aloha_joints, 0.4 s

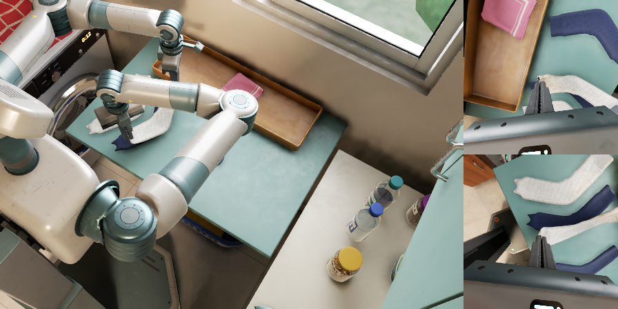R joints 79 6 -90 124 -101 96 -124, 375 57 955, 1 -2 -100, 87 -49 2, 3. L joints 80 21 -84 91 83 -92 6, 620 48 959, -3 -3 -100, -90 -44 4, 2. Torso joints 761. Base. Camera -98 -544 2205, 42 21 -88, 53 -85 5
[1.400, 0.362, -1.465, 1.593, 1.449, -1.604, 0.105, 0.02, 1.376, 0.102, -1.577, 2.157, -1.755, 1.680, -2.157, 0.02, 0.761, 0.000, 0.000, 0.000]

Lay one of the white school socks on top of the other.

[1.372, 0.577, -1.466, 1.685, 1.437, -1.581, -0.005, 0.02, 1.357, -0.131, -1.605, 1.887, -1.786, 1.652, -2.196, 0.04, 0.761, 0.000, 0.000, 0.000]
